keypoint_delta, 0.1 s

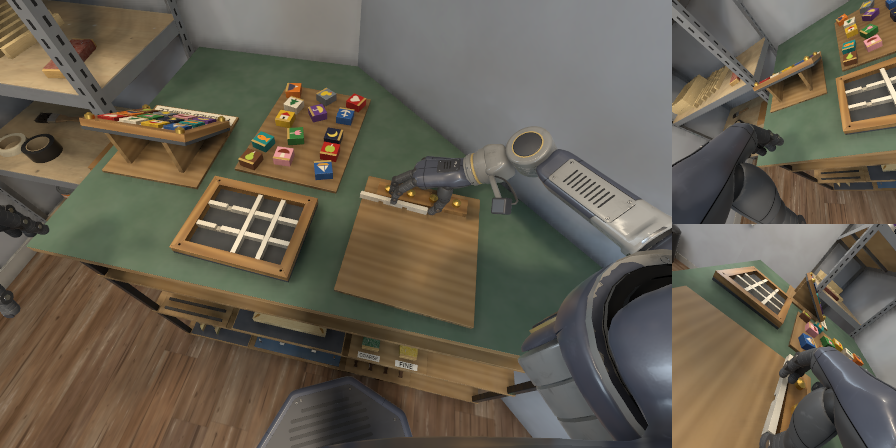R 167 546 413, -22 97 6, -94 -22 27, 70, tips 15 4 124, 24 89 126, 6 89 126, -10 40 66, -22 39 60. L -410 377 183, 0 100 0, 23 0 -97, 96, tips 15 12 123, 21 -106 124, 4 -106 125, -13 -107 122, -28 -104 102. Base. Head -13 57. Camera 581, 0 84 55, 100 0 0

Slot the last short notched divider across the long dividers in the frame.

R501491500490497503510501497t500510501i500493500m500492500r500500500l500500500 L500500500500500500500500500 E500500
